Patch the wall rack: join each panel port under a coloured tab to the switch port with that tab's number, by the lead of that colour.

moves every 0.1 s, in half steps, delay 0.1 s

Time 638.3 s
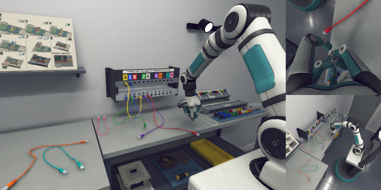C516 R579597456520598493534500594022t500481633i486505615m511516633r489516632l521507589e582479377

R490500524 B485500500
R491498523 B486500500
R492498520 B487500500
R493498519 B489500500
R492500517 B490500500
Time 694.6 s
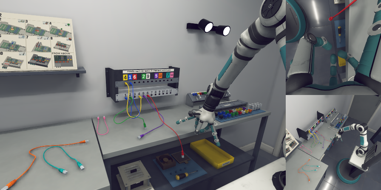C516 R579607434479597512557502582022t500481633i613463629m511515633r489515633l389464631e595472356

hold
Ri499501501l495498494
Ri487504510l505502505
Ri486505511l511503509
Ri487504509l516505512
Ri491503505l518506512
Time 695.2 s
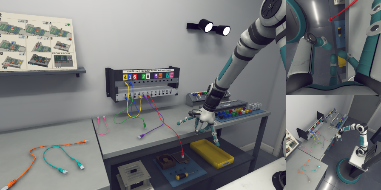C516 R579607434479597512557502582022t500481633i604466636m511515633r489515633l394465635e595472356

Rl519506511
Rl519507509
Rl520507508
Rl521507506
Rl521507505
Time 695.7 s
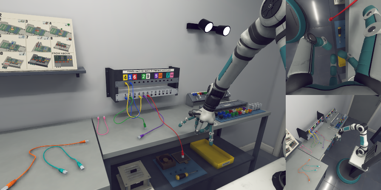C516 R579607434479597512557502582022t500481633i595469641m511515633r489515633l422475652e595472356

Rl521507503
Rl521507502
Ri493502504l521507500
Ri486504506l521507499
Ri480506508l521507497
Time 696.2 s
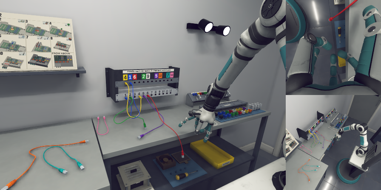C516 R579607434479597512557502582022t500481633i594469642m511515633r489515633l453485657e595472356

Ri480507507l521506496
Ri480507505l520506494
Ri480507503l520506493
Ri479507502l519506491
Ri480507500l518506490
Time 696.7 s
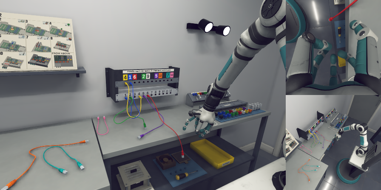C516 R579607434479597512557502582022t500481633i565479651m511515633r489515633l484495651e595472356

Ri480507499l518506489
Ri480506497l517506488
Ri480506496l514505488
Ri481506495l509503491
Ri481506493l506502492
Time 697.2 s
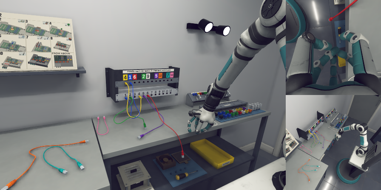C516 R579607434479597512557502582022t500481633i538488650m511515633r489515633l508502637e595472356

Ri482506492l505502493
Ri483506491l504502493
Ri484505490l503502493
Ri484505489l502502494
Ri485505488l502501494
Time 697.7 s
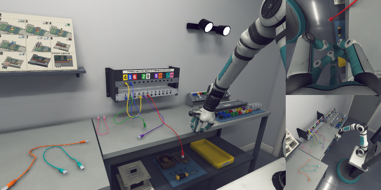C516 R579607434479597512557502582022t500481633i510497639m511516633r489515633l517505624e595472356

Ri486505487l502500494
Ri487505486l502500494
Ri488505486l501499494
Ri488505486l501499494
Ri488504485l500499495
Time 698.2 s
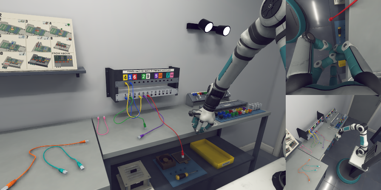C516 R579607434479597512557502582022t500481633i497500629m511516633r489515633l521508613e595472356

Ri489504485l499499495
Ri489504485l499499495
Ri490504485l498498496
Ri491504486l498498496
Ri493503487l497498496
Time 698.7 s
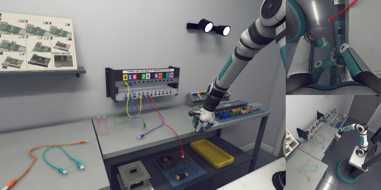C516 R579607434479597512557502582022t500481633i488503619m511516633r489516633l523509597e595472356

Ri494503489
R489484505498500497500
R472464516494500492500
R461452524492500488500
R456456528491500487500
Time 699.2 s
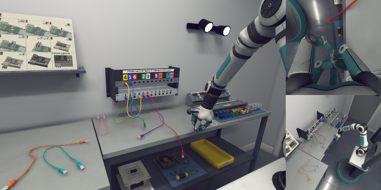C516 R577605435481598511557502582022t500481633i486504615m511516633r489516633l520508589e594472356

R454468531490500485500
R449482535490500485500
R445490537493500486500
R445494540493500486500
R446494539493500486500
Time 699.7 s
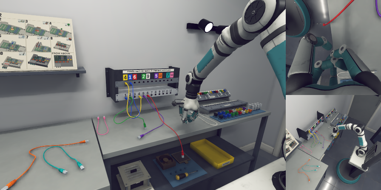C516 R565597444494600502558502582022t500481633i485504615m511516633r489516633l520508589e586476361

R446496539493500486500
R462496526493500490500
R484498508
hold
R503498498
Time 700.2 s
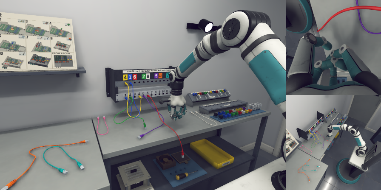C516 R552596453506600496558500582022t500481633i485504615m511516633r489516633l520508589e578485370

hold
hold
R482500488502500503500
R461500478503498505500
R449498474506496506500
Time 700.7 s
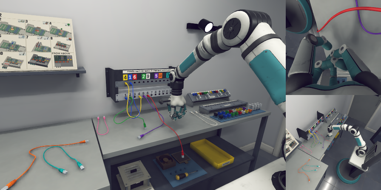C516 R552596452505600496558500582022t500481633i485504615m511516633r489516633l520508589e577484369

R452500475504496507500
R461508478503496505500
R473518485502498503500
R484526491
R497532495
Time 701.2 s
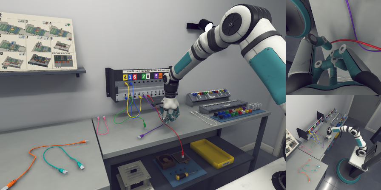C516 R539598446501600500555500583022t500481633i485504615m511516633r489516633l520508589e574483366

R502532499
R503528501
R503528501
R503526498
R504524499
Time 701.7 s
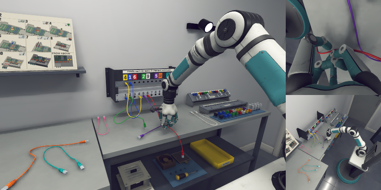C516 R538606446500600500555500583022t500481633i485504615m511516633r489516633l520508589e572486369

R507522503
R513516508
R519506514501502502500
R523500516501504502500
R523500516500504500500
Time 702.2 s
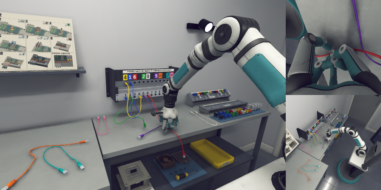C516 R541612448500600500556500583022t500481633i485504615m511516633r489516633l520508589e572488372

R525500519
R526500521500504500500
R527500523
R528498524500504500500
R530498526500506500500
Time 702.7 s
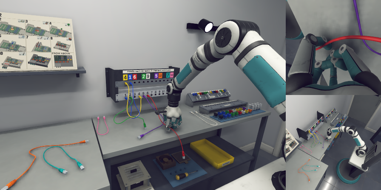C516 R547612453500600500559500581022t500481633i485504615m511516633r489516633l520508589e575490375

R531498525500506500500
R532498526500506500500
R531498528500506500500
R529498529
R528498527502504499500
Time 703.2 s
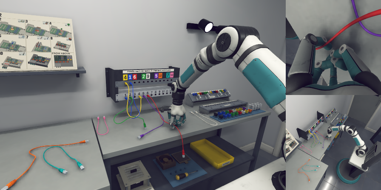C516 R554612460500600500562501578022t500481633i485504615m511516633r489516633l520508589e578494379

R528498527502506499500
R526498528500506500500
R525498529501504502500
R522498529501504502500
R522500529500504500500
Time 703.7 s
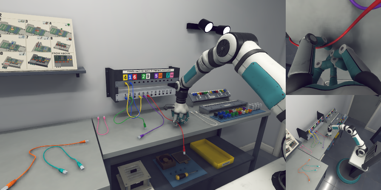C516 R561612468500600500566500575022t500481633i485504615m511516633r489516633l520508589e581498383

R522498529500504500500
R521498527500504500500
R520498530502506499500
R519500528
R519498528500504500500
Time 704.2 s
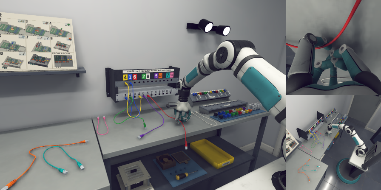C516 R567612477500600500569500572022t500481633i485504615m511516633r489516633l520508589e583504387

R518498526
R518498526500502500500
R516498528500502500500
R515498526503504501500
R512498525
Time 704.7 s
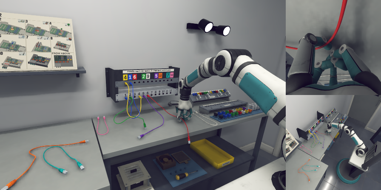C516 R571612485500600499571501570022t500481633i485504615m511516633r489516633l520508589e585511392

R512496525500502500500
R512496525
R512498525500502500500
R512498525
R512498525
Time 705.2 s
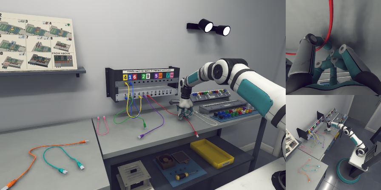C516 R574612491500600499572500569022t500481633i485504615m511516633r489516633l520508589e587520395

R512498525500502500500
R511498524
R507498514
hold
hold
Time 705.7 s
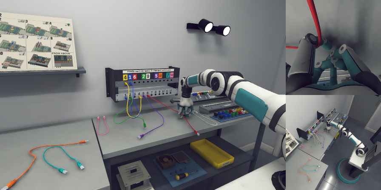C516 R577612499500600499573501568023t500481633i485504615m511516633r489516633l520508589e588532399

hold
hold
hold
R504490499505502504500
R508482502509502506500
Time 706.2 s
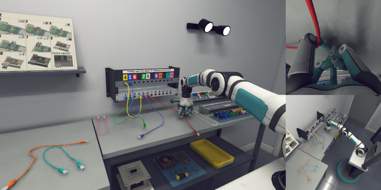C516 R577612499500600500573500568022t500481633i485504615m511516633r489516633l520508589e588532399

R510476500510502508500
R508478502508502509500
R509478503508502509500
R511480505508502509500
R511482505507502507500
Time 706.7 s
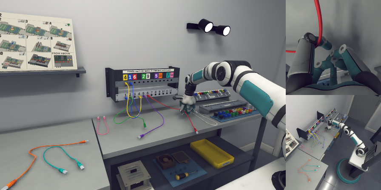C516 R579607500492599509575500567022t500481633i485504615m511516633r489516633l520508589e591521396

R513486508506502506500
R512490511506502506500
R511496512505502504500
R511498512505502504500
R513498513505502504500
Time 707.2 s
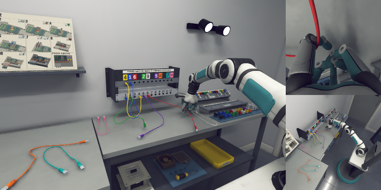C516 R581605504488598514576500565022t500481633i485504615m511516633r489516633l520508589e593518395

R515498514
R513500513502502503500
R513504513502502503500
R513504513
R511508512
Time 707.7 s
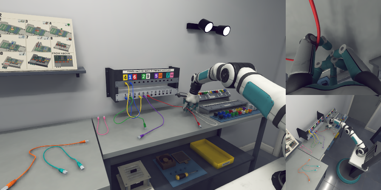C516 R585605508486597517577500564022t500481633i485504615m511516633r489516633l520508589e596522397

R509506513
R507504507
hold
hold
hold
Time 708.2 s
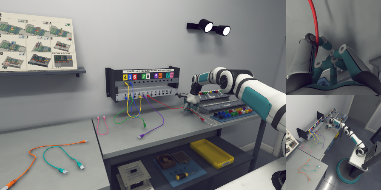C516 R587607510485597517577500564022t500481633i485504615m511516633r489516633l520508589e597529399

hold
hold
hold
hold
R499496496
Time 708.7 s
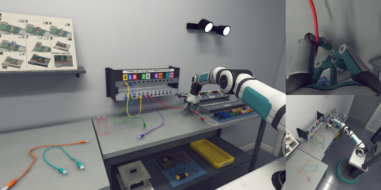C516 R587607510485597517577500564022t500481633i485504615m511516633r489516633l520508589e597529399

hold
hold
hold
hold
hold
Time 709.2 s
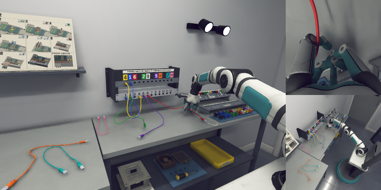C516 R587607510485597517577500564022t500481633i485504615m511516633r489516633l520508589e597529399

R498484494503500501500
R499468491504498502500
R499460488505498504500
R499464488505498504500
R499464488
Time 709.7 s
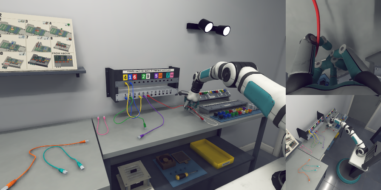C516 R586601509484597520576500565022t500481633i485504615m511516633r489516633l520508589e597522397

R498464489502498503500
R497464488503498505500
R497464485505498504500
R491468480504496502500
R485476474500496500500
